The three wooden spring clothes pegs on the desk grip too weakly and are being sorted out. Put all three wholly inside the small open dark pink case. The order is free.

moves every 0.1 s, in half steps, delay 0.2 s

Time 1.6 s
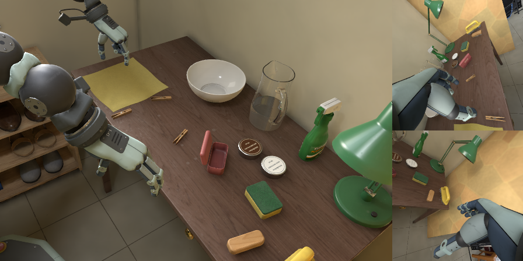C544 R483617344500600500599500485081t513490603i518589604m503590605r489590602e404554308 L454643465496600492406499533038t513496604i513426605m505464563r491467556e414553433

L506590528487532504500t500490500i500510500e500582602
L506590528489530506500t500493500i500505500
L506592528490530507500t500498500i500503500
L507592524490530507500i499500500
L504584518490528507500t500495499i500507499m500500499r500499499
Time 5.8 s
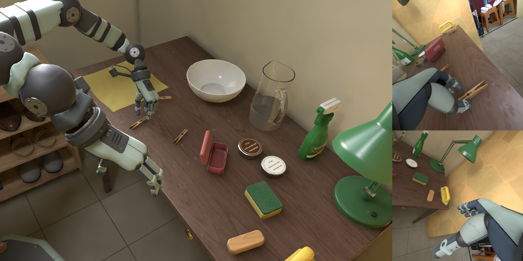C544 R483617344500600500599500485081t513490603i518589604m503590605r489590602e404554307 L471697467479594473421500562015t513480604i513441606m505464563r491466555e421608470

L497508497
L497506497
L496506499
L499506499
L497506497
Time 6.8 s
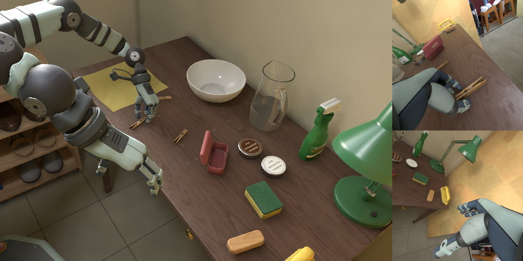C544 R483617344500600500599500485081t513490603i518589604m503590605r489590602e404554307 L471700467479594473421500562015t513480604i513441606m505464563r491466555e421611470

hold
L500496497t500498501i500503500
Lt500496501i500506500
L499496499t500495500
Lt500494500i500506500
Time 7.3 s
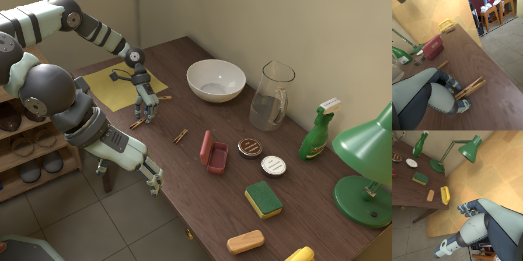C544 R483617344500600500599500485081t513490603i518589604m503590605r489590602e404554307 L471700467479594473421500562015t513480604i513442606m505464563r491466555e421611470

L497496500499500499500t499494500i500506500
Lt499495500i500506500
L497498497500500500500t500494500i501507500
L499496496t501497499i501504499
L497484497t501491497i502509496m500500498r500500499
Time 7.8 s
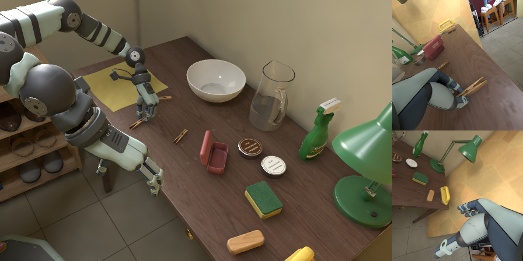C544 R483617344500600500599500485081t513490603i518589604m503590605r489590602e404554307 L471700467479594473421501562003t512473605i513450606m505464563r491466555e420612470

L499468496t501486495i502514494m500500497r500500498
L506446489506498497500t501484494i502514493
L511428483511494494500m500500497r500500498
L516410479517490492500t502485495m500500497r500500498
L523402475521488490500t502486495r500500498
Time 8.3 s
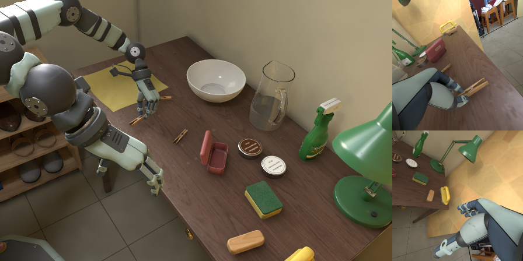C544 R483617344500600500599500485081t513490603i518589604m503590605r489590602e404554307 L472694466480594474421500561001t512471605i513452606m505463560r491466553e422605469

L538408467524488490500m500500497r500500498
L554422460525488489500
L569442450525488489500m500500497r500500498
L578462445523488492500
L583476442521490493500
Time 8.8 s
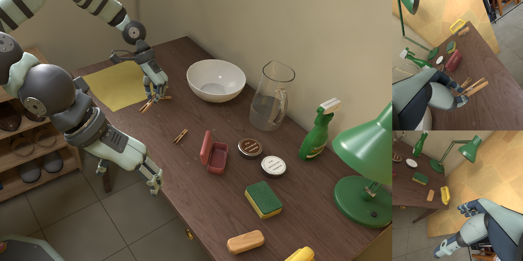C544 R482617344500600500599500485081t513490603i518589604m503590605r489590602e404554307 L482671459492599492415497552001t512471604i513452605m505463556r491466551e426576451

L585486441520490494500m500499498r500499498
L585492441517492494500
L586496439517492494500
L586500439518492493500
L585504441520492494500
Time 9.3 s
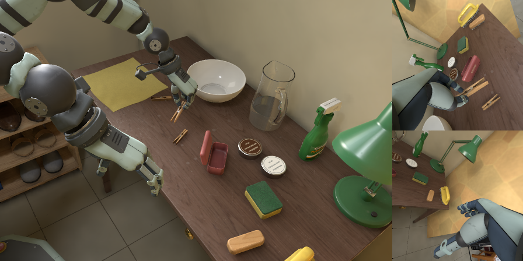C544 R483617344500600500599500485081t513490603i518589604m503590605r489590602e404554308 L505665445498599511410493543001t512471604i513452605m505462553r491465548e434573431

L582510443523490494500
L575514448523490494500
L555512459517492494500
L531508475513494496500
L511504489
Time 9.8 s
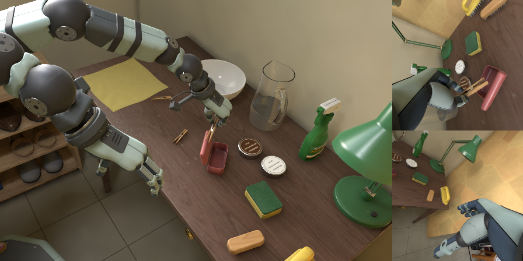C544 R483617343500600500599500485081t513490603i518589604m503590605r489590602e404553308 L529668430500595530406490534001t512471604i513452605m505462553r491465547e443586415

hold
hold
L497496500501500499500
hold
hold
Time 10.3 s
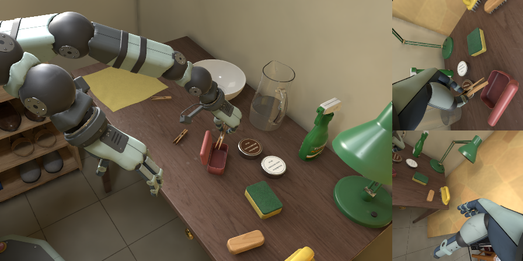C544 R482617344500600500599500485081t513490603i518589604m503590605r489590602e403553308 L533670427501594535405489531001t512471604i513452605m505462553r491465547e445592411

L496498499500502500500
L496498499500504500500
hold
L497496500500502500500
hold
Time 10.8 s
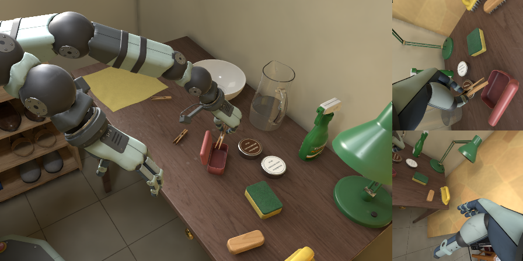C544 R483617344500600500599500485081t513490603i518589604m503590605r489590602e404553308 L533670427502594535406490532001t512471604i513452605m505462553r491465547e445591411

L496498499
Lt503486495r500499499
hold
hold
hold
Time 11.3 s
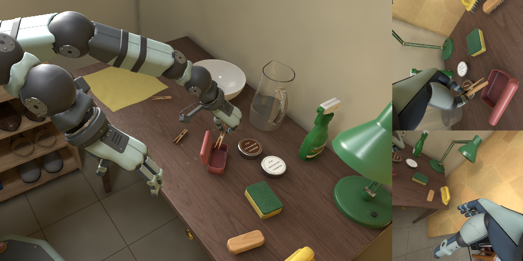C544 R483617344500600500599500485081t513490603i518589604m503590605r489590602e404553308 L533670427502594535406489533001t513471604i513452605m505462553r491464547e444591411

L496498499
hold
hold
L497498500
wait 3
L496496499500498500500
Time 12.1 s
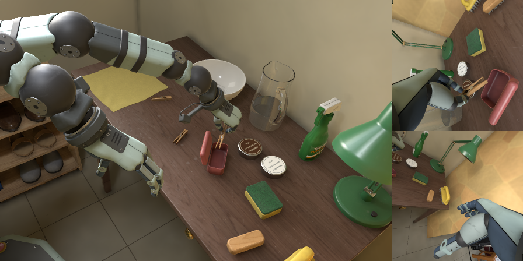C544 R483617344500600500599500485081t513490603i518589604m503590605r489590602e404553308 L533670427502594535406489533001t513471604i513452605m505462553r491464547e445591412

L496496499500496500500
hold
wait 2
L496498499501498499500
hold
hold
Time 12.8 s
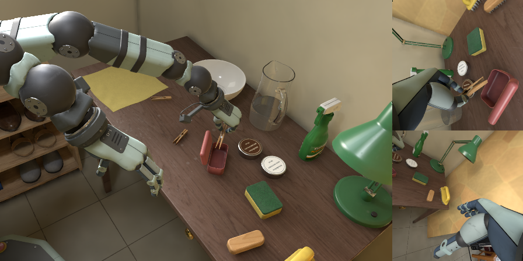C544 R483617344500600500599500485081t513490603i518589604m503590605r489590602e404553308 L533670427501594535406489531001t513471604i513452605m505462553r491464547e444591411

hold
L499498499500502500500
L497498497500504500500
L496498499
L496496499500502500500
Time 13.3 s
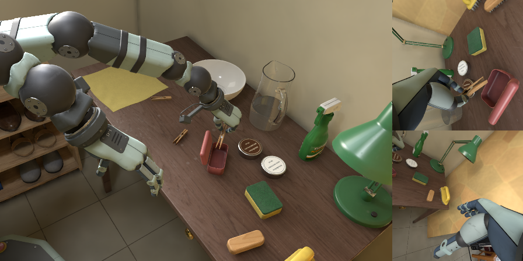C544 R483617344500600500599500485081t513490603i518589604m503590605r489590602e404553308 L533670427501593536406490531001t513471604i513452605m505462553r491464547e444591411

hold
L499498499500502500500
hold
L496498499
hold
